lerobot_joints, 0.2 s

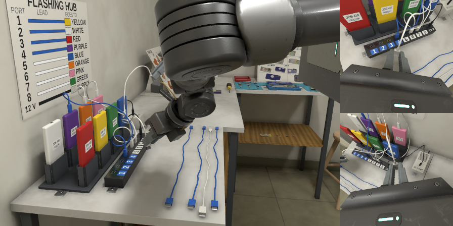R joints 105 62 -111 117 -36 -14 -75, 595 -292 224, 62 38 -68, 55 -83 4, 11. L joints 86 25 -110 116 -33 -47 -60, 555 39 104, 60 -42 -68, -60 -80 -4, 15. Torso joints 692. Base. Camera 416 777 394, 11 -95 -28, -99 -11 0
{"right_j1.pos": 105.4, "right_j2.pos": 61.6, "right_j3.pos": -111.3, "right_j4.pos": 116.8, "right_j5.pos": -35.9, "right_j6.pos": -14.0, "right_j7.pos": -74.8, "right_grip.pos": 10, "left_j1.pos": 86.2, "left_j2.pos": 25.2, "left_j3.pos": -110.4, "left_j4.pos": 115.7, "left_j5.pos": -32.6, "left_j6.pos": -46.6, "left_j7.pos": -59.8, "left_grip.pos": 13, "t1.pos": 692.5, "forward.pos": 0.0, "left.pos": 0.0, "turn_left.pos": 0.0}

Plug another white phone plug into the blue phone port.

{"right_j1.pos": 103.6, "right_j2.pos": 59.7, "right_j3.pos": -109.9, "right_j4.pos": 117.5, "right_j5.pos": -31.9, "right_j6.pos": -23.8, "right_j7.pos": -69.0, "right_grip.pos": 0, "left_j1.pos": 82.3, "left_j2.pos": 19.3, "left_j3.pos": -109.4, "left_j4.pos": 112.6, "left_j5.pos": -31.9, "left_j6.pos": -60.1, "left_j7.pos": -54.3, "left_grip.pos": 0, "t1.pos": 692.6, "forward.pos": 0.0, "left.pos": 0.0, "turn_left.pos": 0.0}
